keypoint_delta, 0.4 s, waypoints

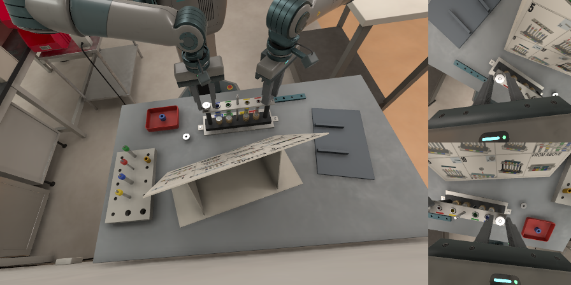R -80 519 416, 0 100 0, -99 0 -12, 36. L 129 520 431, 0 100 0, -69 0 -73, 36. Camera 659, -9 88 46, 99 10 0

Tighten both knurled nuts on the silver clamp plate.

R500500500484499532515499469 L500500500533501485467501515
